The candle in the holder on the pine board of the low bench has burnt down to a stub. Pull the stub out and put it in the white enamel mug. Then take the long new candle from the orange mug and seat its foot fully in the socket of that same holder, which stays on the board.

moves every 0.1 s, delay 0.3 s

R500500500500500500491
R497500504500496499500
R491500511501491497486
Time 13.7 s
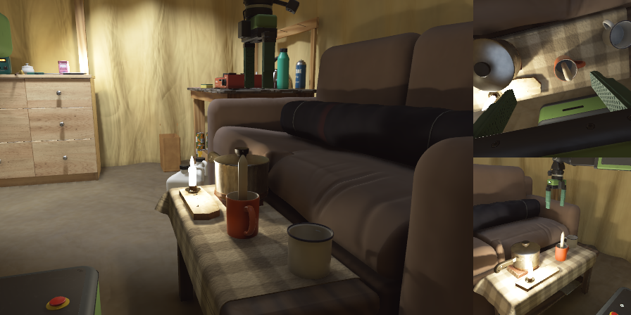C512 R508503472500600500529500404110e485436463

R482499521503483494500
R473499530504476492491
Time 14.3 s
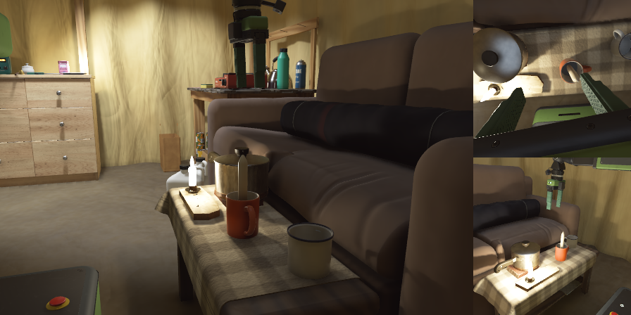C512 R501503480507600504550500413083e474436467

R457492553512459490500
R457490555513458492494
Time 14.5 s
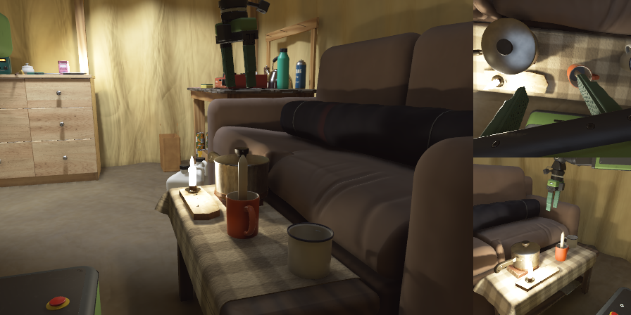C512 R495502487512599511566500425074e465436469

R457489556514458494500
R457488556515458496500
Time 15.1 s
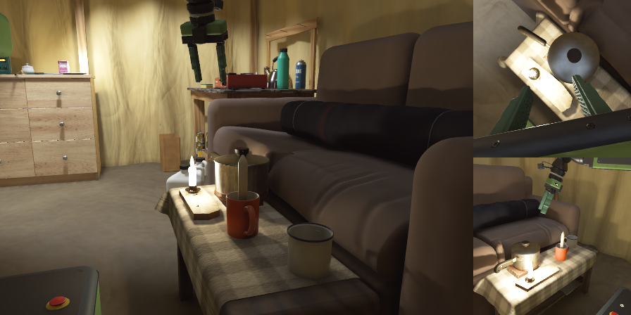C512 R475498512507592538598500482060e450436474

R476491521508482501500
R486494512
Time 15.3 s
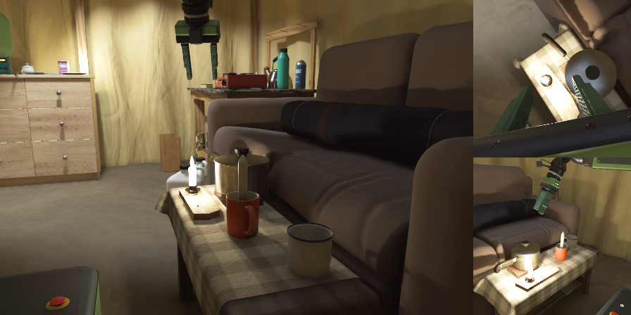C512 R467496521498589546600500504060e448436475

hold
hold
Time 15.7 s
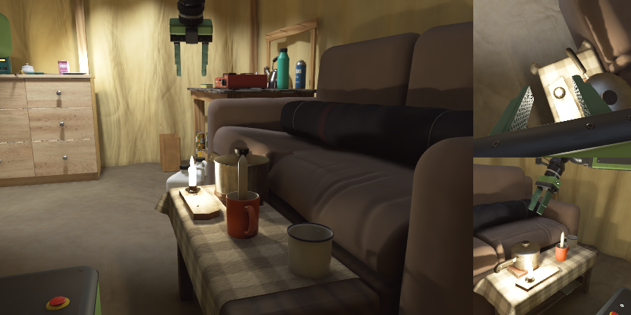C512 R463494525492586550599500516060e448436477

R500501500
R500504500e500504500
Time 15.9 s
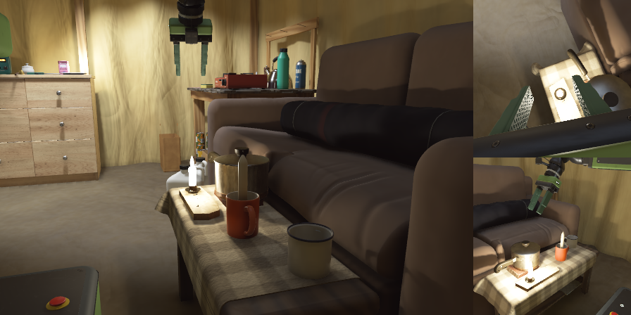C512 R463494525492586550599500516060e448436477

R500509500e500509500
R500514500e500514500
R500520500e500520500
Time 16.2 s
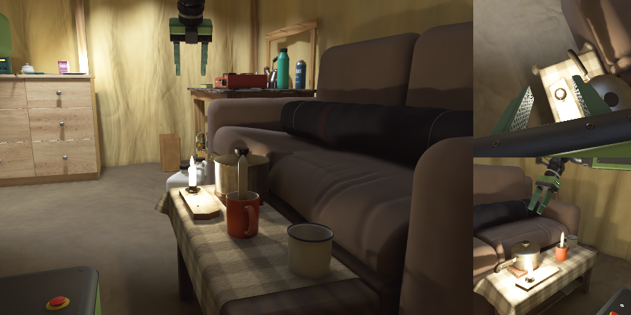C512 R463494525492586550599500516060e448436477

R500525500e500525500
R500531500e500528501
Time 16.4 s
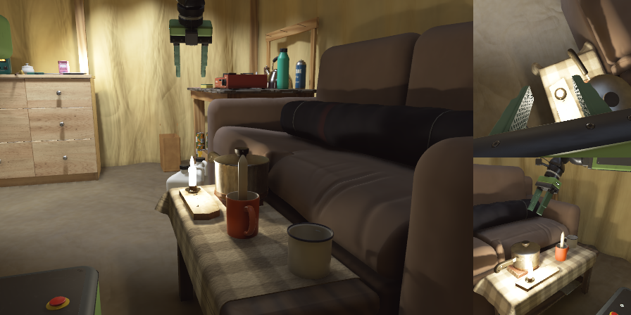C512 R463496525492586550599500516060e448438477

R500535500e500530503
R500537500e500531504
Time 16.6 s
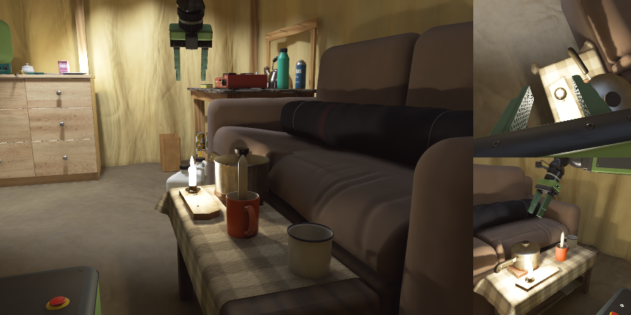C512 R463500525492586550599500516060e448442477

R500537500e500531503
R500537500e500531502
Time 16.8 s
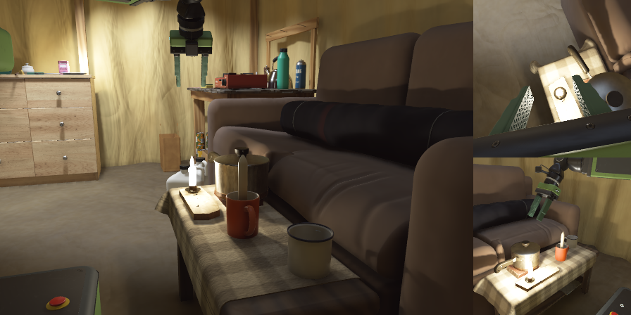C512 R463504525492587550599500516060e448446477

R500535500e500531501
R500536500e500531501
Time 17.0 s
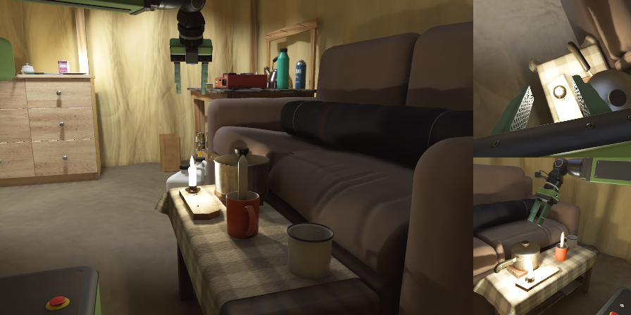C512 R463510525492587549599500516060e448451477

R500536500e500531501
R500536500e500531501
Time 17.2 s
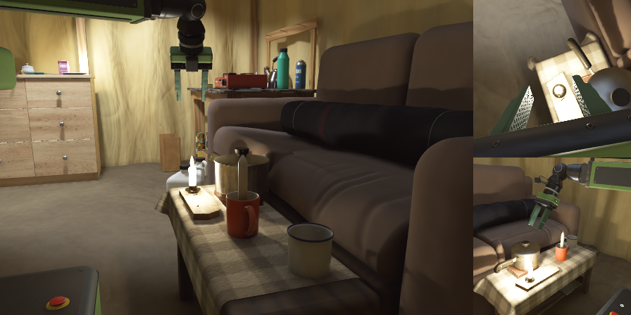C512 R463515525492587548599500516060e448456478

R500536500e500531501
R500536500e500531501
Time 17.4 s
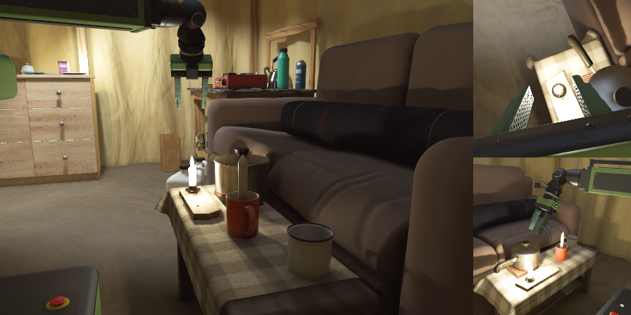C512 R463521525492587548599500516060e448461478

R501536500e500531501
R501536500e500531500
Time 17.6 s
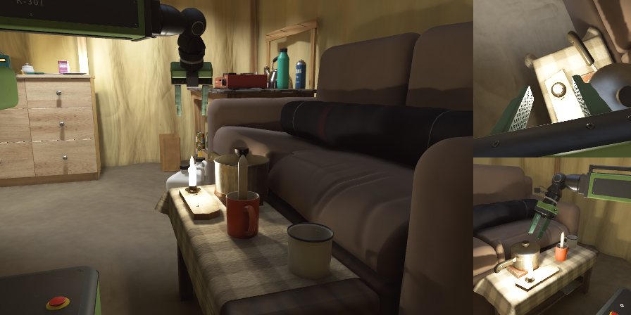C512 R463525525492587548599500516060e448466478

R500536500e500531500
R500536500e500531500
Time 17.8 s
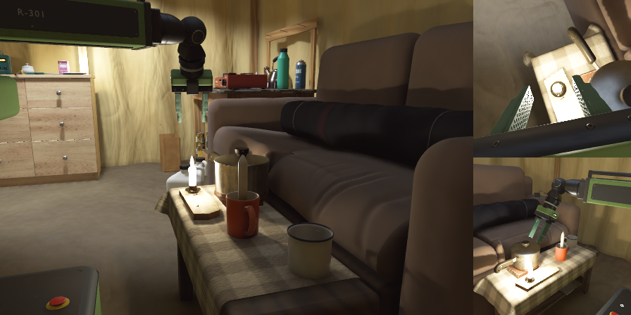C512 R463530525492587548599500516060e448471478

R500535500e500531500
R500535500e500531500
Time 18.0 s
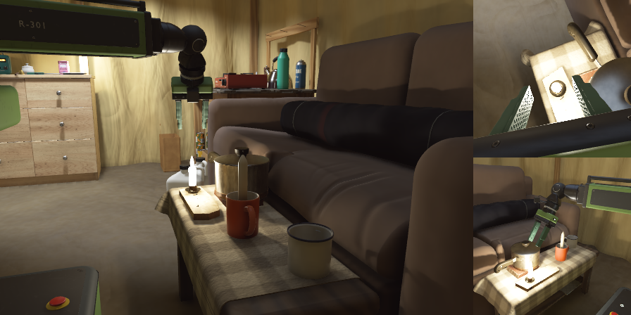C512 R463535525492587548599500516060e448476478

R500535500e500531500
R500536500e500531500
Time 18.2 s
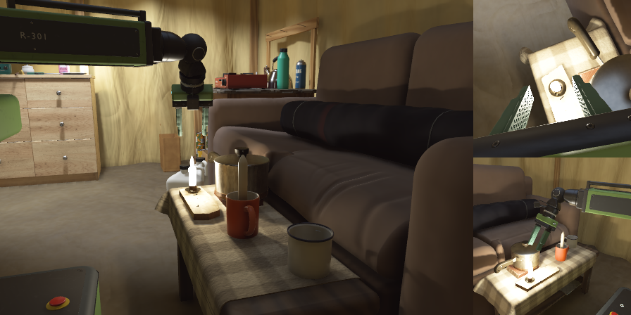C512 R463541525492587548599500516060e448481478

R500536500e500531500
R500535500e500531500
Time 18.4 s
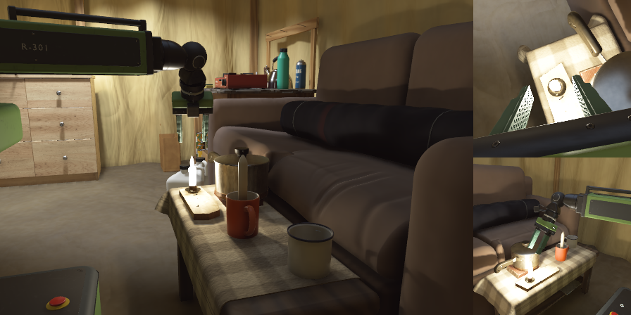C512 R463545525492587548599500516060e448486478

R500535500e500531500
R500534500e500531500
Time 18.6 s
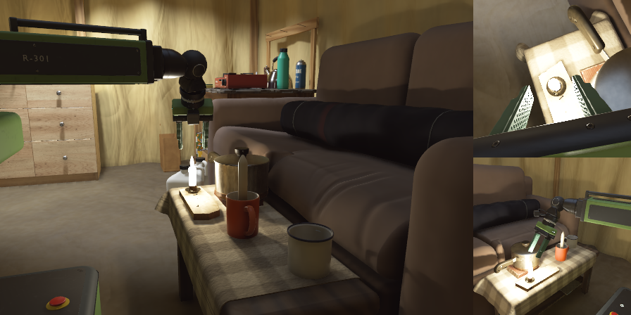C512 R463550525492587548599500516060e448491478

R500534500e500531500
R500533500e500531499
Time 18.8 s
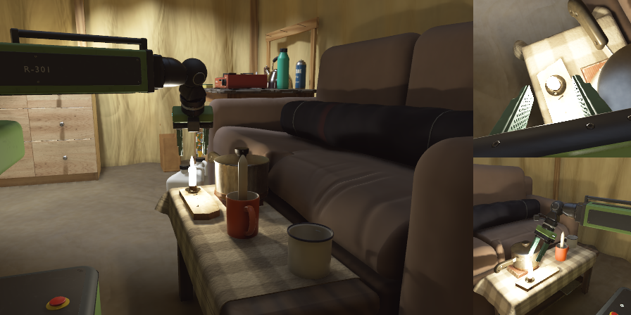C512 R463555525492587548599500516060e448496478

R500529500e501531497
R500524500e501526497
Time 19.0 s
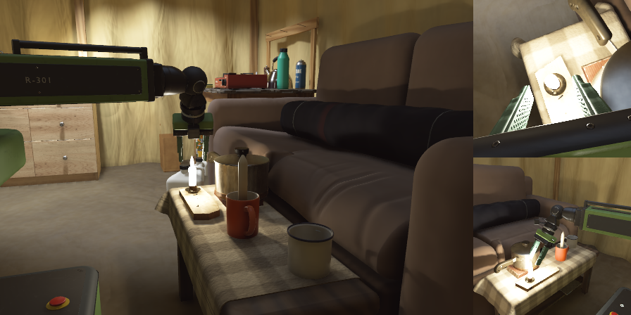C512 R463560525492587549599500516060e448501478

R500518500e501519498
Re500512499
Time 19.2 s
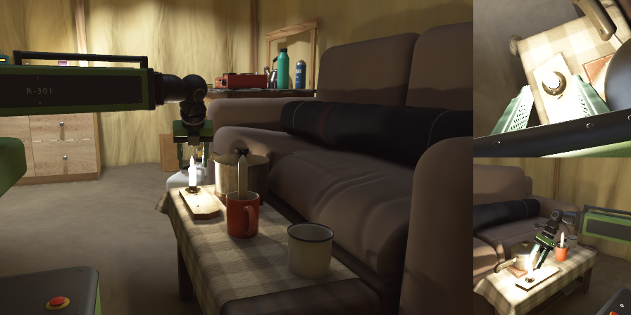C512 R463565525492587549599500516060e448506477

hold
hold
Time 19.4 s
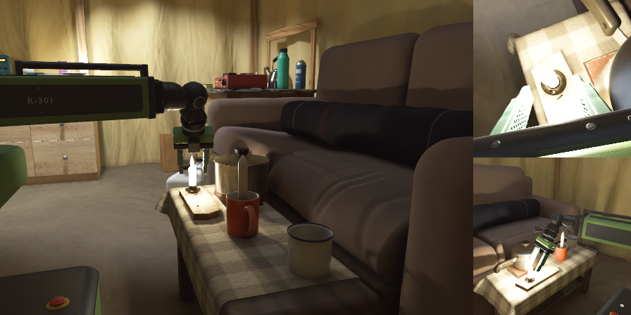C512 R463568525492586550599500516060e448510477

hold
R499501506499500500494
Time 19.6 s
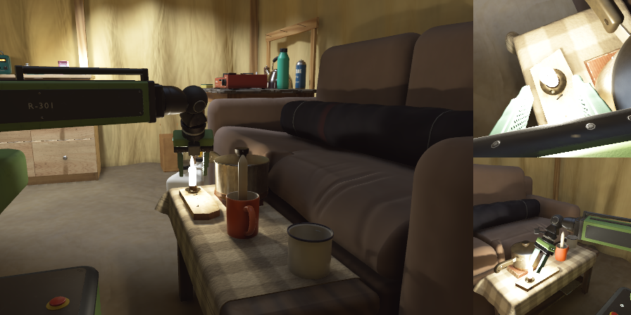C512 R463569525492586550599500516060e448511477

R498502512498500500488
R497503516
R497503517498500499494
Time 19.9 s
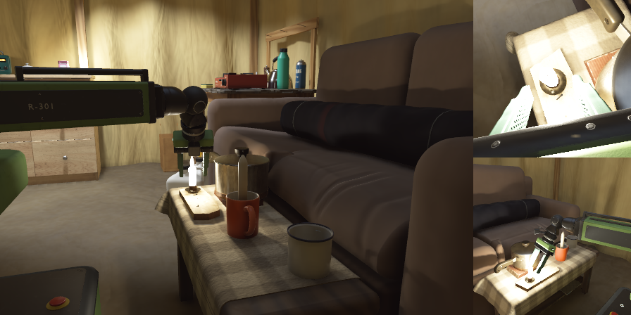C512 R462569525492586550599500516055e448511477

R497502514
R498502511
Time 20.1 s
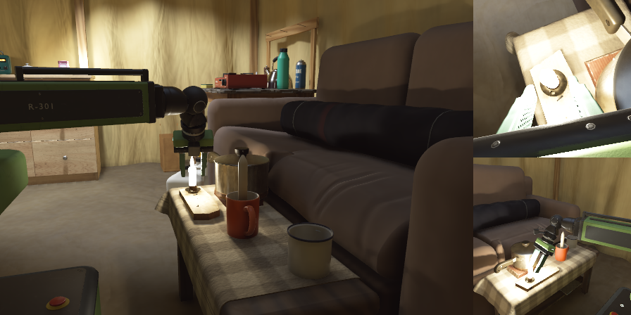C512 R462569527492587549599500516048e448511480

R499501506499500500500
hold
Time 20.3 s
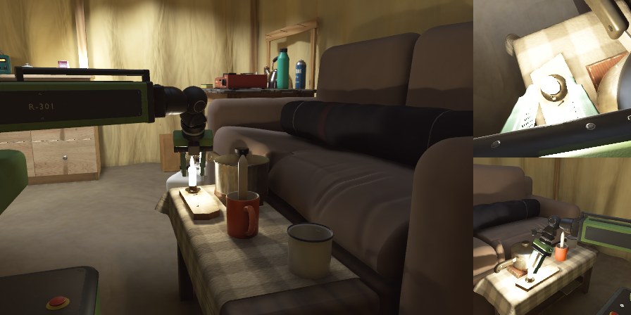C512 R462570530492587548599500516042e447511482

hold
R500500501500500500460
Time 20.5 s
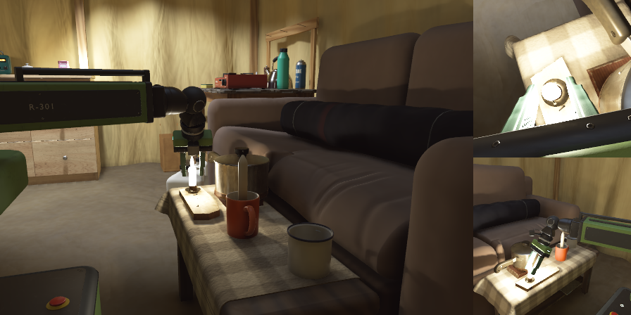C512 R461570531493588548599500516042e447511484

R500500500500500500460
R500500500500500500467
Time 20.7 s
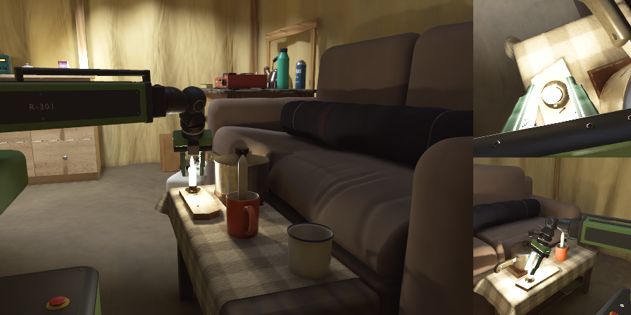C512 R461570531492588547599500516042e447511484

hold
hold
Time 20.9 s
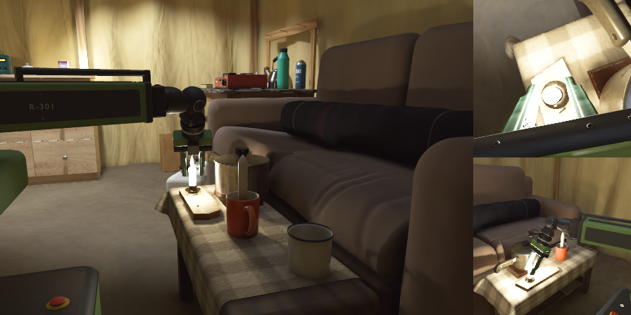C512 R461570531492588547599500516026e447511484

hold
R500497500
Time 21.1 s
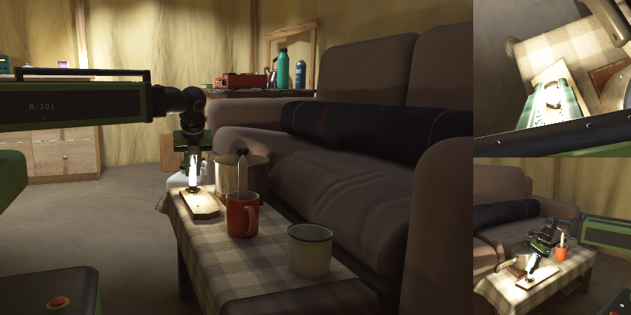C512 R461570531492588547599500516020e447511484

R500491500e500492500
R500482500e500483500
R500473500e501476499
R500465500e501471497
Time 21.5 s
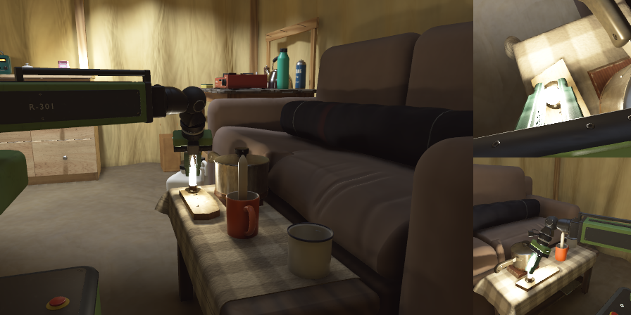C512 R461570531492588547599500516020e447511484

R500462500e501469496
R500463500e501469497
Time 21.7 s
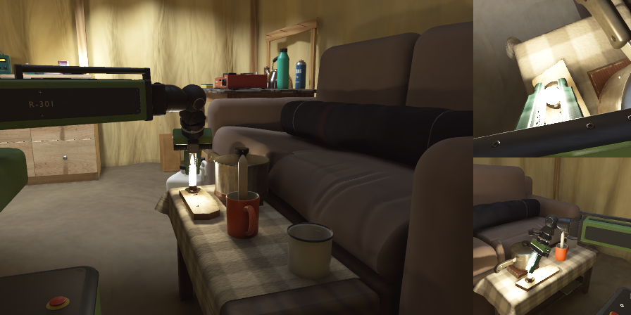C512 R461566531492588547599500516020e447507484

R500465500e500469499
R500471500e500469504
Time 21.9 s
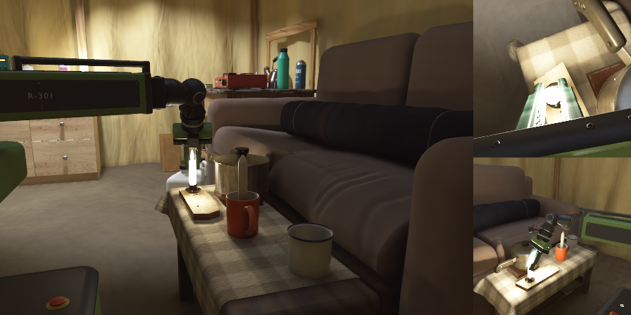C512 R461561531492587548599500516020e447502483

R500480500e500478504
hold
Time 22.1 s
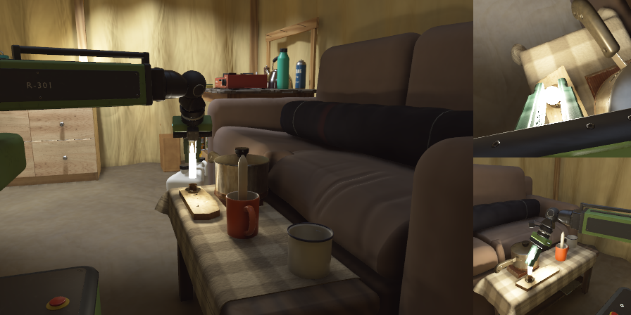C512 R461557531492587549599500516020e447497483

hold
hold
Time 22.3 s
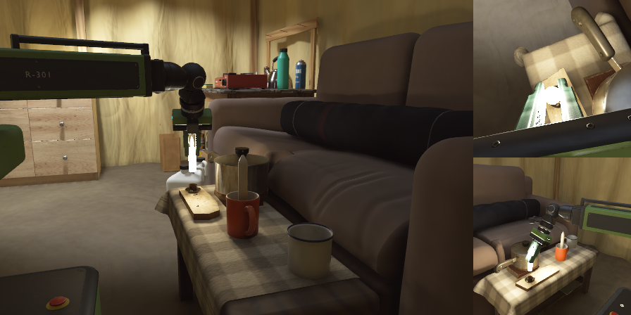C512 R461552531492588548599500516020e447493484

hold
R504500490499499500500
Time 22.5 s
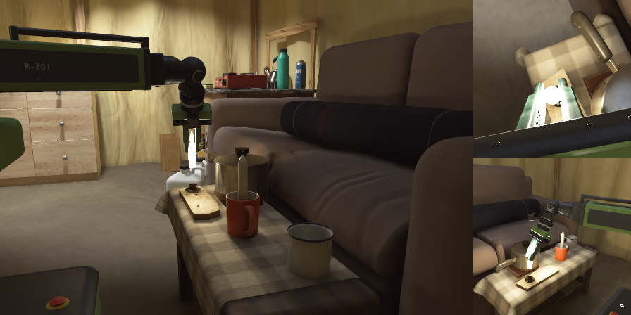C512 R461551531492588547599500516020e447492484

R508501479499498500500
R514502464498498500500
R519503453498498500500
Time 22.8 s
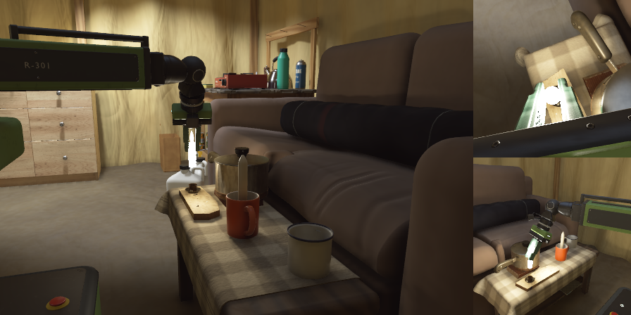C512 R461551531492588547599500516020e447492484

R524502445498500499500
R529501440498502500500
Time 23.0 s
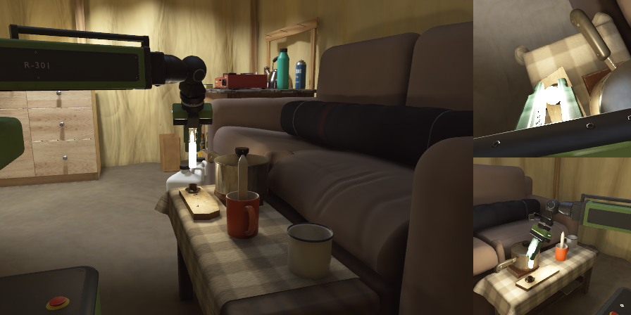C512 R463551528492588547598500517020e449492480

R534500440500506500500
R539498441501509500500
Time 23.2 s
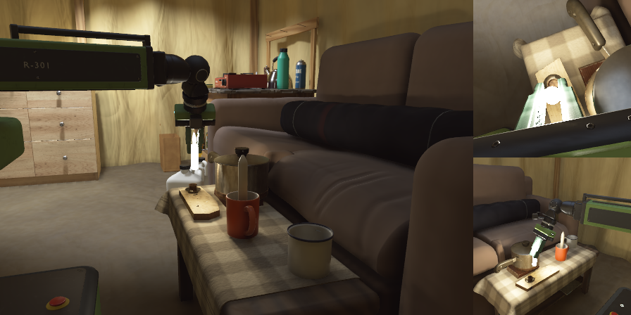C512 R466551521491588546598500518020e451492474

R545497445503514500500
R551495449504517500500
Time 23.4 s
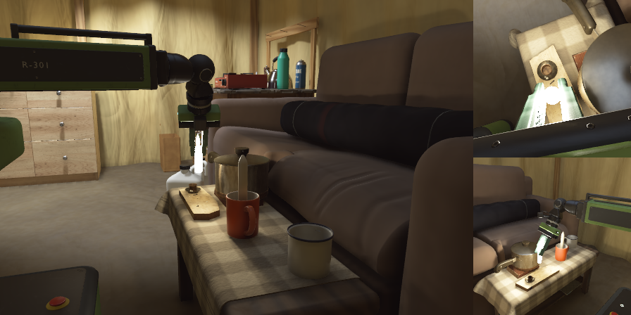C512 R470551511492589546599500517020e455492466

R556494454505520500500
R560494458506522499500
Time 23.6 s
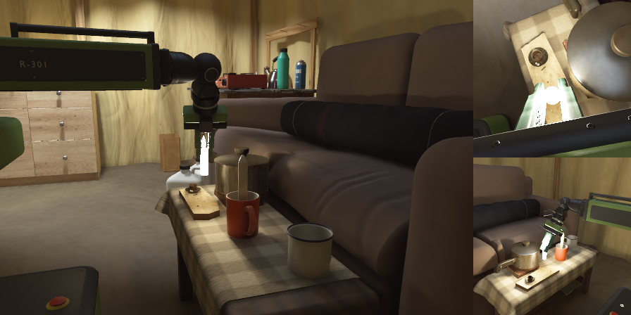C512 R476551502494588547599500512020e458492458

R561493460506523499500
R562494460505523499500
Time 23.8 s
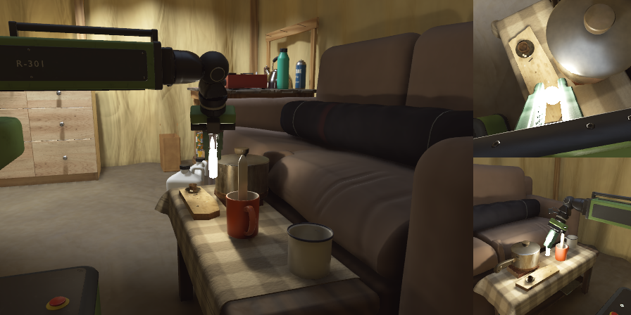C512 R486550493499587550600500500020e463492451

R562494458504522499500
R561495456503522499500
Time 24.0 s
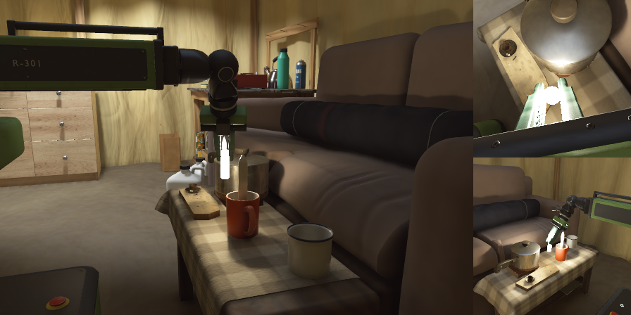C512 R493549488504585552600500492020e467492444

R558496453502521499500
R555497450501520499500
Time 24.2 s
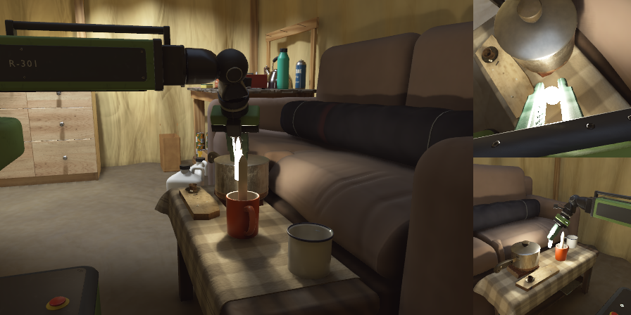C512 R502548482511584554598501480020e472492439

R550499446500518499500
R546501443499517499500
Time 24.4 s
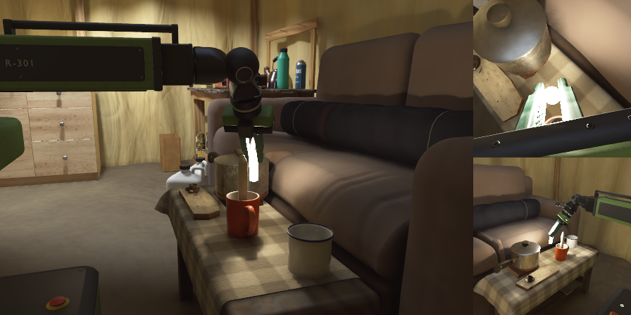C512 R514547473518583553594501466020e477492433

R539502438498515500500
R532504435497514501500
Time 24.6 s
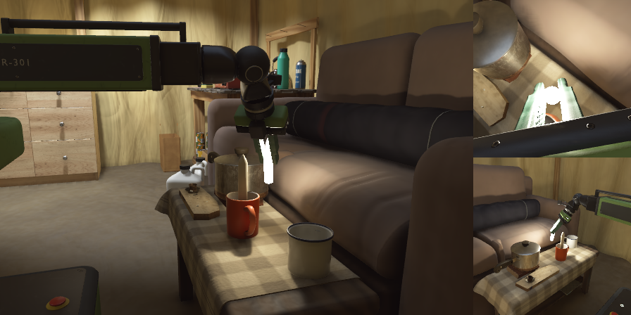C512 R522547465524582552590501457020e481492428

R524505431496512502500
R516507430495510503500
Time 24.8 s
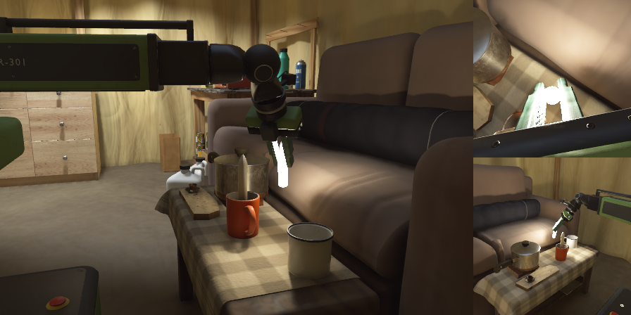C512 R528547456528582549586500449020e484492422

R507507433495508503500
R500507438495507503500
